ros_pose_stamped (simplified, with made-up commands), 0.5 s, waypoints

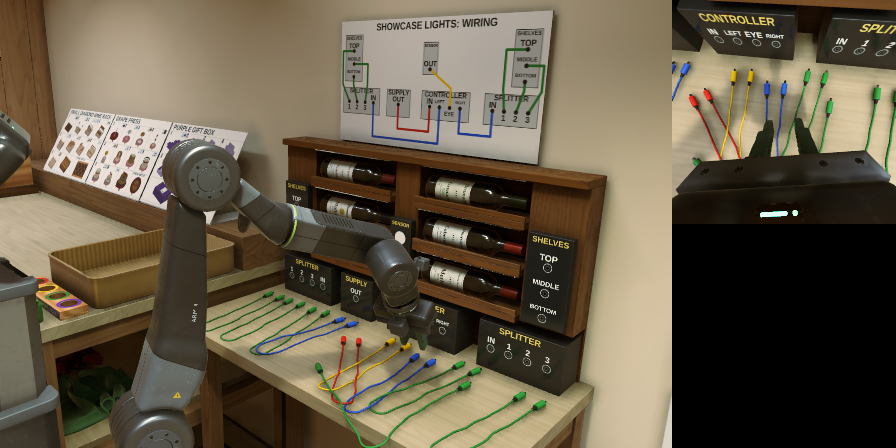R 556 -166 880, 52 12 -85, 21 -98 -1, 30. Base. Camera -347 -797 1414, 70 66 -26, 69 -72 1
pose: {position: {x: 0.5557, y: -0.1655, z: 0.8796}, orientation: {x: -0.956, y: -0.100, z: -0.273, w: 0.033}}
gripper: {position: 0.0297}
base: {forward: 0.0000, left: 0.0000, turn_left: 0.000}

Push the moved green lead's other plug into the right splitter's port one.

pose: {position: {x: 0.6060, y: -0.2462, z: 0.8627}, orientation: {x: -0.961, y: 0.040, z: -0.275, w: -0.013}}
